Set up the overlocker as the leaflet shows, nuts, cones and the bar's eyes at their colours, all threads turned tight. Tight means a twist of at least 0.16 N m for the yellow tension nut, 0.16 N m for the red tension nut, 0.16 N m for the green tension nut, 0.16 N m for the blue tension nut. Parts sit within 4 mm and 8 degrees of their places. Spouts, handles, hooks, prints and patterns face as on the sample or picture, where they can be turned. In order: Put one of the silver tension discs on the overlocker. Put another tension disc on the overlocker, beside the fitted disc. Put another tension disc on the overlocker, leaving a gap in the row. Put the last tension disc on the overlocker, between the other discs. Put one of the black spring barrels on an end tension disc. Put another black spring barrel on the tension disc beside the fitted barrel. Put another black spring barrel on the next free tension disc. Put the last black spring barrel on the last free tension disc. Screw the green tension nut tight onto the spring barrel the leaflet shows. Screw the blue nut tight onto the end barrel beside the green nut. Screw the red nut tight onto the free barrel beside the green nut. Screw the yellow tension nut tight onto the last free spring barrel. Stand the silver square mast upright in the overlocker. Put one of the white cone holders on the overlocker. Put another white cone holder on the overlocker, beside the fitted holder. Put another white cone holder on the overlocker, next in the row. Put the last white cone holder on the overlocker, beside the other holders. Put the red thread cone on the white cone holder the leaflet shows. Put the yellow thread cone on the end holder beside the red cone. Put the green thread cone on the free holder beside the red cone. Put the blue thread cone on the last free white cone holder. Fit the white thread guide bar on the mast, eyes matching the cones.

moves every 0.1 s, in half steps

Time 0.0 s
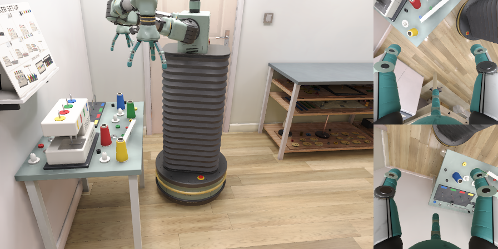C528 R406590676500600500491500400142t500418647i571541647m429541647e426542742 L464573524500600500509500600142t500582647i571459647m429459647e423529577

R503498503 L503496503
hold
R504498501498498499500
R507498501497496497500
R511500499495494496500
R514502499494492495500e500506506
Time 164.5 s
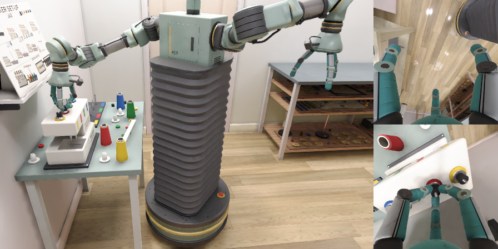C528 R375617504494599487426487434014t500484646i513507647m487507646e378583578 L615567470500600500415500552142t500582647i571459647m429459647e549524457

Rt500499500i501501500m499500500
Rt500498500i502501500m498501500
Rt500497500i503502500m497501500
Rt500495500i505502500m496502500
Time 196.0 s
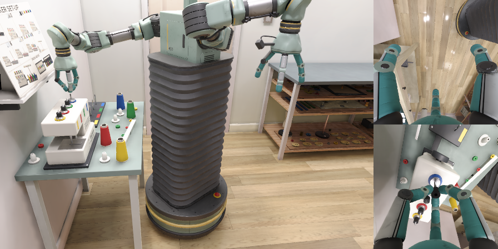C528 R371608534500600500600500504014t500486646i512508646m486507646e380569602 L579567459500600500432500574142t500582647i571459647m429459647e512524465

R497510504i490494494m511495494
R499512504
R500512502
R501514504
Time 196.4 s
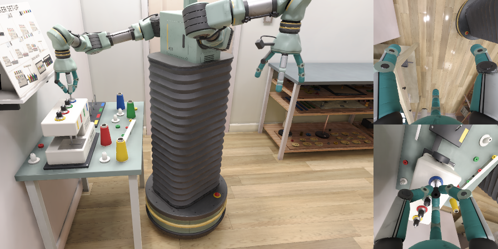C528 R371611535500600500600500504014t500486646i512507646m486508646e381571602 L578567459500600500432500574142t500582647i571459647m429459647e512524465

R500512502
R501512504
R501512504
R501514504
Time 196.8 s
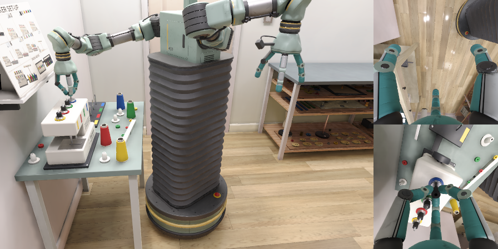C528 R370613535500600500600500504014t500486646i512507646m486508646e381573602 L578567459500600500432500574142t500582647i571459647m429459647e512524465

R501514504
R500514502
R501512504
R501512504
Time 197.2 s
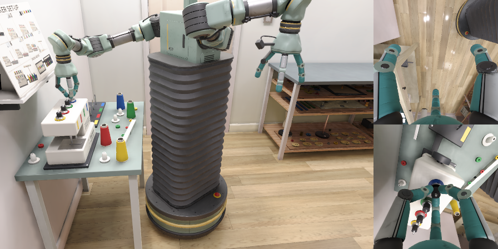C528 R371616534500600500600500504014t500486646i512507646m486508646e382575602 L579567459500600500432500574142t500582647i571459647m429459647e512524465

R501512504
R501512504
R501510504m510493495
R501506504
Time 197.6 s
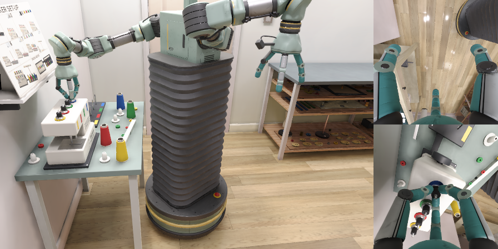C528 R371617535500600500600500504013t500486646i512507646m486508646e382576602 L579567459500600500432500574142t500582647i571459647m429459647e512524465

R501498504
hold
hold
R500498502
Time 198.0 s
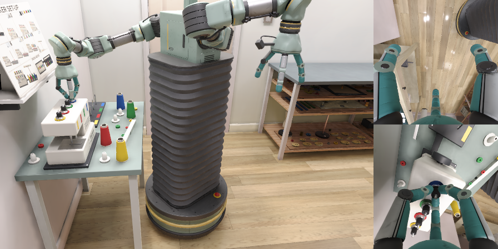C528 R371617535500600500600500504013t500486646i512507646m486508646e382576602 L578567459500600500432500574142t500582647i571459647m429459647e511524465

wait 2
Rt500505498i494497497m506496497
Rt500501500i499500500m501499500
Rt500499500i501501500m499501500
Rt500497500i502501500m498501500
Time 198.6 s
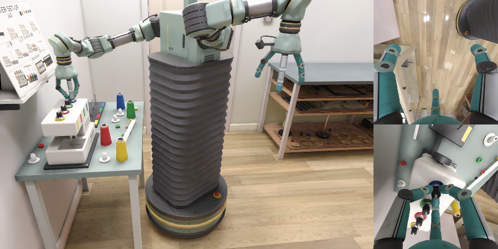C528 R370617534500600500600500504016t500485647i513508646m485508646e382576602 L579567459500600500432500574142t500582647i571459647m429459647e512524465

Rt500496500i503501500m497502500
Rt500494500i504502500m496502500
Ri504502500m495503500
Rm498501500
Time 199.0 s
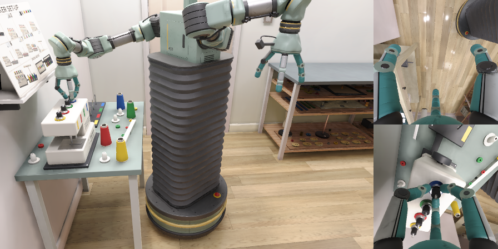C528 R370618534500600500600500504025t500479647i517510646m481510646e382576602 L578567459500600500432500574142t500582647i571459647m429459647e512524465

Ri502501500
hold
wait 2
R501478504t500496500i504503500m497502500
R501460504
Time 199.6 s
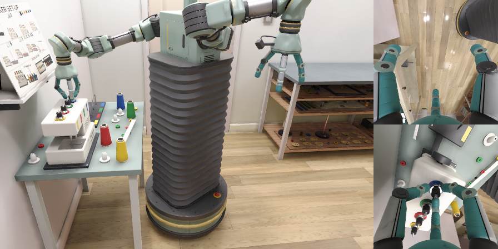C528 R371616534500600500600500504030t500476647i520512646m480511646e382576602 L578567459500600500432500574142t500582647i571459647m429459647e512524465

R505446507t500496500
R510448515500498502500
R525462533
R537478550
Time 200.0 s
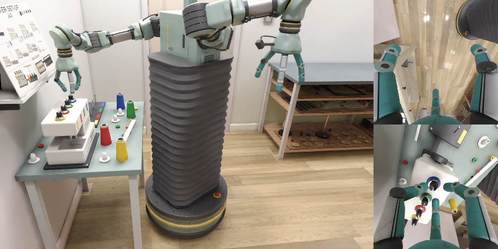C528 R373609537499600500600501505036t500474647i522513646m478513646e380570604 L579567459500600500432500574142t500582647i571459647m429459647e512524465

R556506569
R569528580498498500500e492528576
R573550581e500546573
R572564575500496498500e507556566
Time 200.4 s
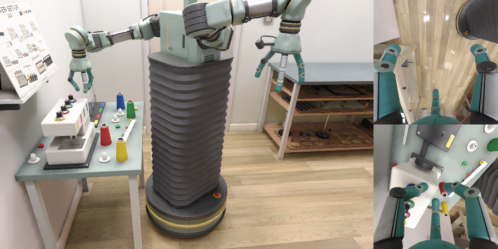C528 R383614549499600499600502506036t500474647i522513646m478513646e378572616 L579567459500600500432500574142t500582647i571459647m429459647e512524465

R565578566e514562557
R562590558502496498500e521572550
R559600553e530582544
R559608549502496500500
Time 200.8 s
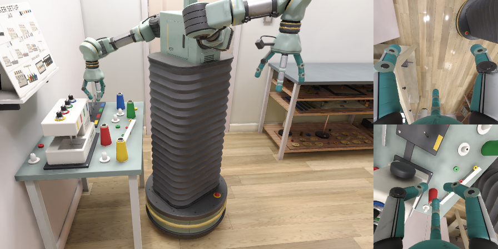C528 R393629558499600500600501508036t500474647i522513646m478513646e381583625 L578567459500600500432500574142t500582647i571459647m429459647e511524465

R561612546502494500500
R560614544
R560614544500494500500
R558612543e560588544
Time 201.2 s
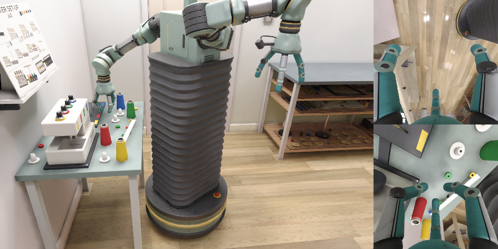C528 R403648565499600500599501511036t500474647i522513646m478513646e388597633 L578567459500600500432500574142t500582647i571459647m429459647e511524465

R556610541500494500500e564584544
R549604538e564576540
R536584530500496500500e552556529
R521562519
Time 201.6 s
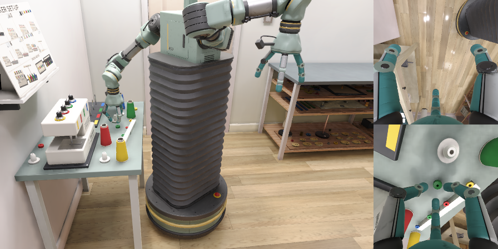C528 R410664571500600501599500513036t500474647i522513646m478513646e398610639 L579567459500600500432500574142t500582647i571459647m429459647e511524465

R509534509
R504516503
hold
hold
hold
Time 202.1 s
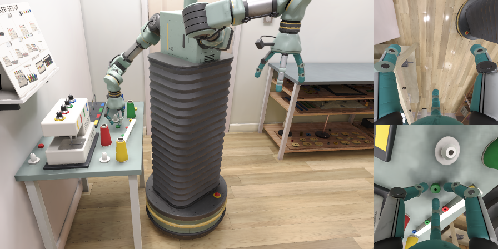C528 R411668571500600500599500513036t500474647i522513646m478513646e401612641 L578567459500600500432500574142t500582647i571459647m429459647e511524465

R502508500
R504518497
R504526497
R502526498
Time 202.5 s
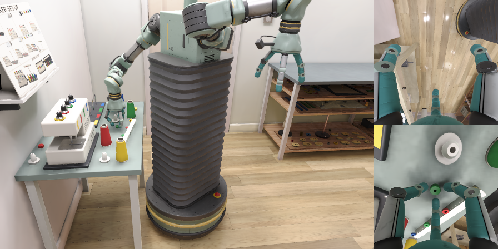C528 R412671571500600500599500513036t500474647i522513646m478513646e402613640 L578567459500600500432500574142t500582647i571459647m429459647e511524465

R500518500
hold
hold
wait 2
Rt500505500i497498500m504498500
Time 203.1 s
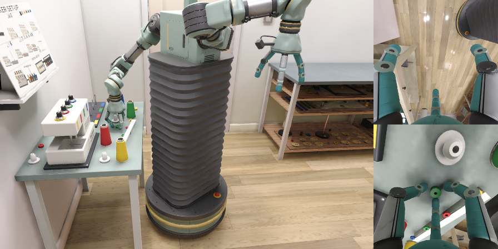C528 R412673571500600500599500513036t500474647i522513646m478513646e403615640 L578567459500600500432500574142t500582647i571459647m429459647e511524465

hold
Rt500505500i497498500
Rt500505500i497498500m504498500
Rt500505500i497498500m504498500
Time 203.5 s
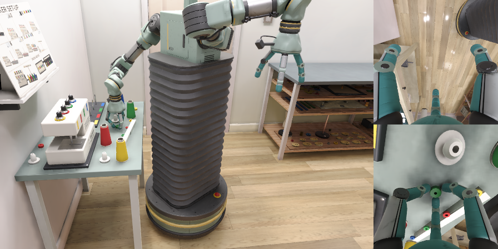C528 R412673571500600500599500513027t500479647i519512646m481511646e403615640 L578567459500600500432500574142t500582647i571459647m429459647e511524465

Rt500505500i497498500
Rt500505500i497498500m504498500
Rt500500499i499499500m499500500
Rt500505497i494497497m506496497
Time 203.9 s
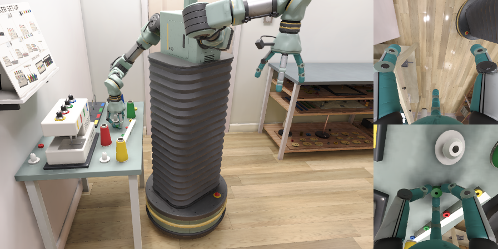C528 R412673571500600500599500513022t500483647i518510647m484510647e403615640 L578567459500600500432500574142t500582647i571459647m429459647e511524465

Rt500510495i488493494m512492493
Rt500512495i487492493m514491492
Rt500509496i490494495m511493494
hold
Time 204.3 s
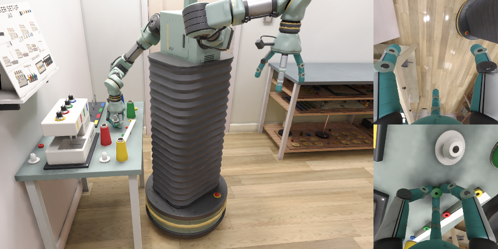C528 R411673571500600500599500513019t500484646i516510646m485509646e403615640 L578567459500600500432500574142t500582647i571459647m429459647e511524465

Rm510493495
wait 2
R500478500
R499454496
R494420483
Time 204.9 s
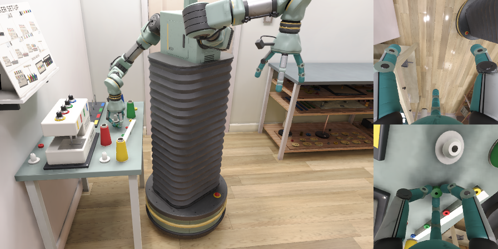C528 R412670570500600500599500513019t500484646i516510646m485509646e402613640 L578567459500600500432500574142t500582647i571459647m429459647e511524465

R490396469498500502500
R484382456e443440435
R481376446499502504500e440430425
R480376440501502504500e443422417
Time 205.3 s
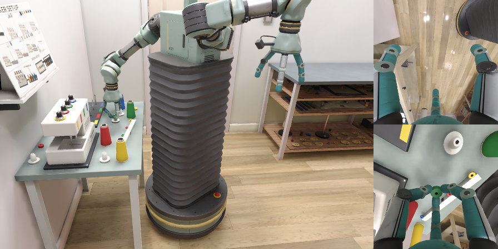C528 R409653564498600499599502513019t500484646i516510646m485509646e393604632 L578567459500600500432500574142t500582647i571459647m429459647e511524465

R477376436499502506500
R477378434
R473380435499500504500
R467388434
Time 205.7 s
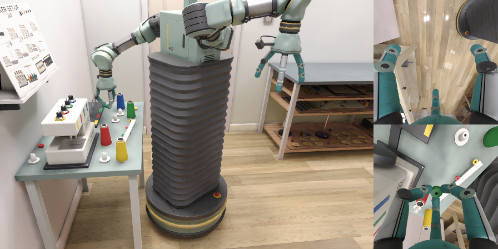C528 R405633553495600499599505512019t500484646i516510646m485509646e384589618 L578567459500600500432500574142t500582647i571459647m429459647e511524465

R459396435e478420428
R449408432
R438418431500500498500
R424428427
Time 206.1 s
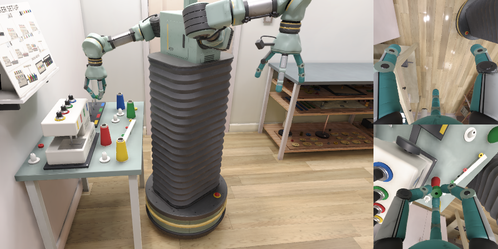C528 R397618542495600499599505512019t500484646i516510646m485509646e381576607 L579567459500600500432500574142t500582647i571459647m429459647e511524465

R415434424501500496500
R409442421501498496500
R407448422501498494500t500509496i488492494m512493494
R414464427t500511495i487492493m514492493
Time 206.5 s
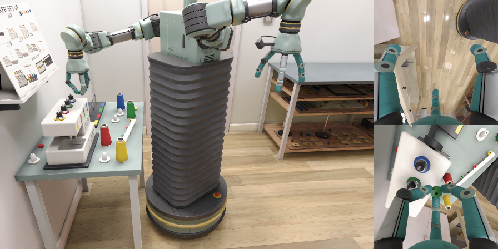C528 R383608528498600500599502513019t500484646i516510646m485509646e382568596 L578567459500600500432500574142t500582647i571459647m429459647e511524465

R427482439499500496500t500512495i485491492m515491492
R452502460
R473516479t500512494
R489516495
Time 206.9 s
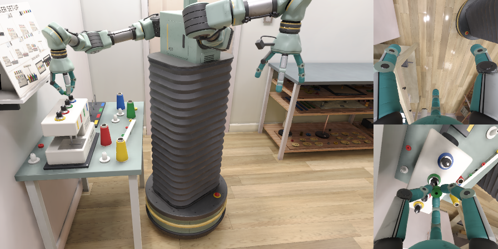C528 R373607520500600501599499513019t500484646i516510646m485509646e386567586 L579567459500600500432500574142t500582647i571459647m429459647e512524465

Rt500508496i490494495m509493495
hold
hold
hold
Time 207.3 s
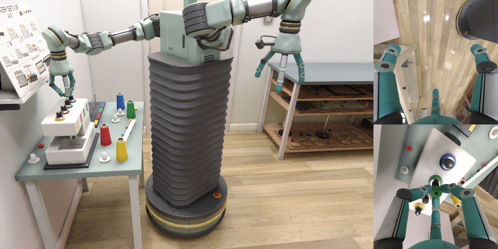C528 R373608519500600500599500513019t500483646i516510646m485509646e387568586 L579567459500600500432500574142t500582647i571459647m429459647e512524465

hold
R500502500
R498506500
R500510498
R500510500
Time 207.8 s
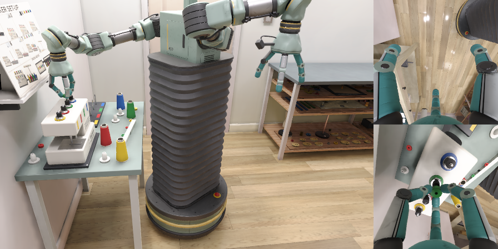C528 R373609519500600500599500513019t500483646i516510646m485509646e387569586 L579567459500600500432500574142t500582647i571459647m429459647e512524465

R500512502
R501512504
R501512504
R501496504t500509496i489493494m511494495
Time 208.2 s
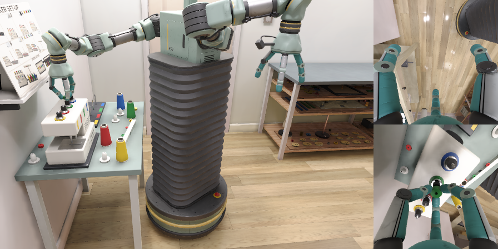C528 R373611519500600500599500513019t500483646i516510646m485509646e388570585 L579567459500600500432500574142t500582647i571459647m429459647e512524465

Rt500510496i488493494m511493495
hold
Rm511492494
hold
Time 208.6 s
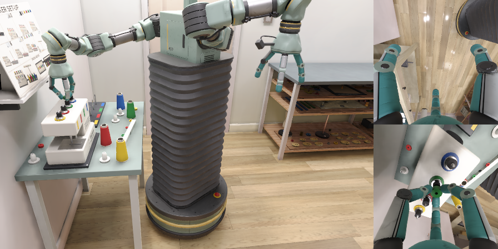C528 R372611519500600500599500513019t500484646i516510646m485509646e388570585 L578567459500600500432500574142t500582647i571459647m429459647e511524465

hold
Rt500508496i490493495m510494495
R501496504
R501492504
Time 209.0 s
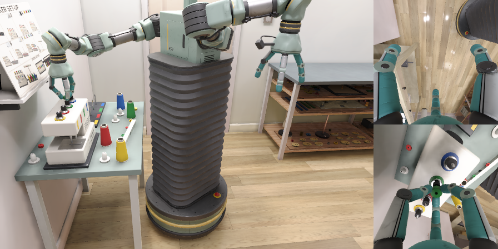C528 R373611519500600500599500513019t500484646i516510646m485509646e388570585 L579567459500600500432500574142t500582647i571459647m429459647e512524465

R501490504
R503490504
R503496504
R503502504
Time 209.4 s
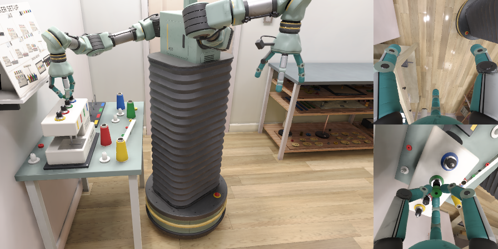C528 R373610519500600500599500513019t500483646i516510646m485509646e387569585 L578567459500600500432500574142t500582647i571459647m429459647e512524465

R501508504
R503512504
R503514504
R501514504
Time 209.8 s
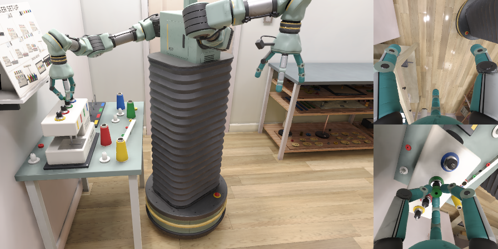C528 R373612519500600500599500513019t500484646i516510646m485509646e388570585 L579567459500600500432500574142t500582647i571459647m429459647e512524465

hold
R501496504t500510496i488493494m511492494
Rt500510495i487492493m512492493
hold
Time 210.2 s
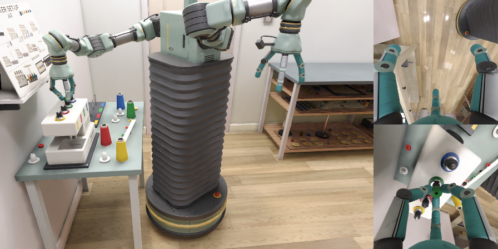C528 R373613519500600500599500513019t500484646i516510646m485509646e388571585 L579567459500600500432500574142t500582647i571459647m429459647e511524465

hold
hold
hold
R501498504500542500500t500508497i490493495m509494496
R501498504500584500500
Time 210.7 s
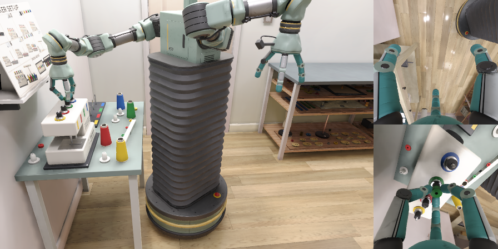C528 R373613519500600500600500510019t500484646i517509646m485509646e388571586 L579567459500600500432500574142t500582647i571459647m429459647e512524465

R501498504498620500500i489494495
R501498504498632500500m509493495
R500498502498636500500t500509495i488494494m510493494
R500498502500636500500t500511495i487493493m511492494e498480498
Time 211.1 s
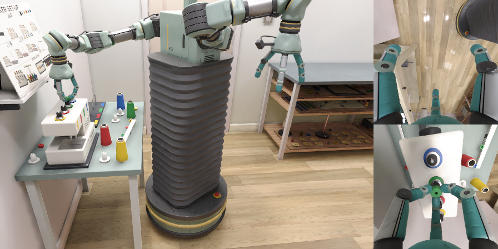C528 R373613519500600500582500443019t500483646i517509646m485509646e386566587 L578567459500600500432500574142t500582647i571459647m429459647e512524465

R500498502500636500500t500512494i485492492m513491493
R502498502500636500500t500513494i484492491m513491492
R502498502500636500500i484492492
R502498502498636500500m513491493
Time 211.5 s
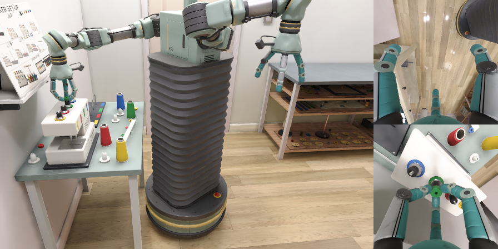C528 R373613519500600501520501402019t500483646i517509645m485508646e385562588 L578567459500600500432500574142t500582647i571459647m429459647e512524465

R502498502498636500500
R502498502498636500500
R500498500498636500500
R500498500498636500500
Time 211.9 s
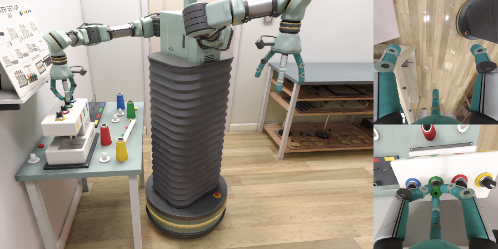C528 R373613519500600500446500416019t500483646i516509645m485508646e384558589 L579567459500600500432500574142t500582647i571459647m429459647e511524465

R500498500498636500500
R500498500498636500500
R500498500500636500500i486493493
R500498500500636500500
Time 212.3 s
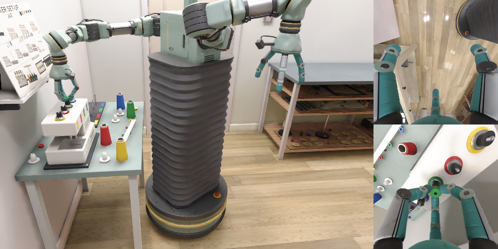C528 R373613519500600500403500477019t500483646i515509645m484508646e383553589 L579567459500600500432500574142t500582647i571459647m429459647e511524465

R500498500498636500500e501482496
R500498500498630500500i488492493m515493492
R500498500498594500500
R498498500500552500500
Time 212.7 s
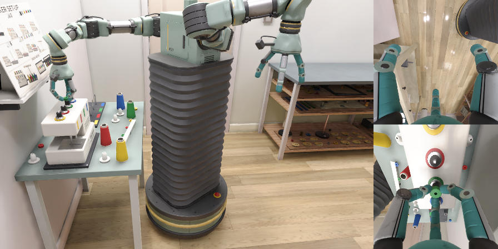C528 R373613519500600500411500547019t500483646i515509645m484508646e383549589 L579567459500600500432500574142t500582647i571459647m429459647e512524465

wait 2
Ri489491493m516492491
hold
R500498502500500500500
hold
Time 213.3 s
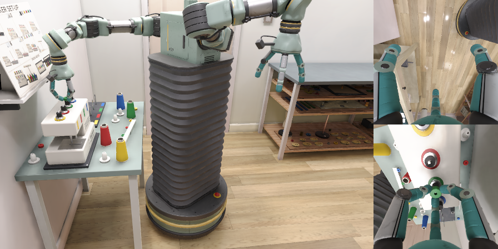C528 R373613519501600501416500554019t500483646i515509645m484508646e383549588 L579567459500600500432500574142t500582647i571459647m429459647e511524465

hold
hold
R498498502498496500500t500508496i493494496m510495495
R498498500498488500500t500501499i499499499m502499499
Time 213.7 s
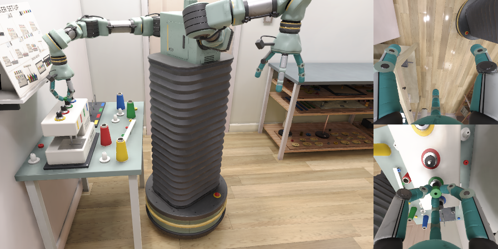C528 R373613519501600500416500554019t500483646i515509645m484508646e383549589 L579567459500600500432500574142t500582647i571459647m429459647e511524465

R498498500498452500500t500499500i501501500m499501500
R500498502498410502500t500498500i502501500m498501500
R500498502498376502500t500497500i503501500m498502500
R501498504498360500500i503501500
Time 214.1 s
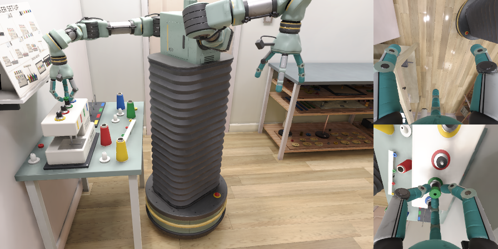C528 R373613519500600500400500509025t500480647i517511645m481509646e383551589 L578567459500600500432500574142t500582647i571459647m429459647e512524465

R501498504500358500500t500498500i501500500
R501498506500358500500
R503498504500358500500t500499500
R503498504500358500500t500499500i501500501m500501500
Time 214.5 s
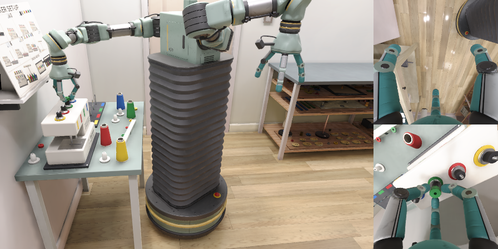C528 R373613519500600500424500435027t500478647i518511645m480510646e383556589 L579567459500600500432500574142t500582647i571459647m429459647e512524465

R500498502500358500500t500499500i502501501
R501498504500358500500t500499500
R501496504500358500500
R501498504498358500500
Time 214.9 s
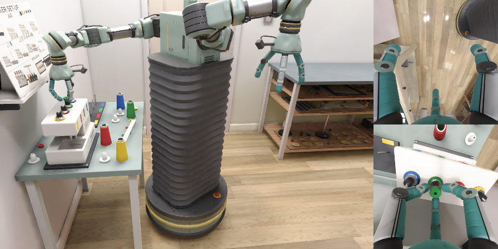C528 R373613519501600500494500400029t500477647i519512646m480511646e384560589 L578567459500600500432500574142t500582647i571459647m429459647e512524465

R501496504498358500500e511536490
R503498504498358500500
R503498504500358502500
R501498504500358502500
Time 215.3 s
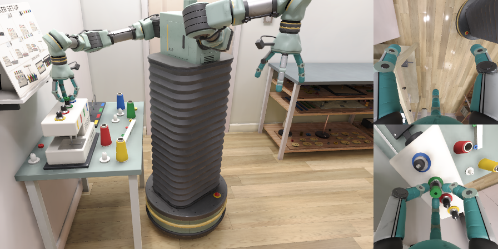C528 R373613519500600500568500427029t500477647i520512646m480511646e385566588 L578567459500600500432500574142t500582647i571459647m429459647e512524465

R501498504500358502500
R501498504500358500500
R503498504500358500500e516532486
R503498506500366500500
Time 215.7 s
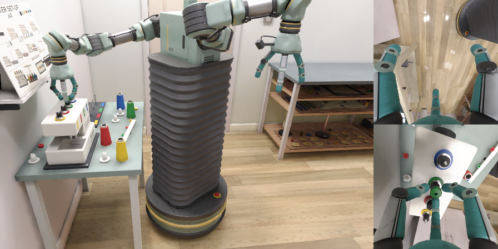C528 R373613519500600500600500498029t500477647i520512646m480511646e387570587 L579567459500600500432500574142t500582647i571459647m429459647e512524465

R501496504500404500500
R501496504500446500500
hold
hold
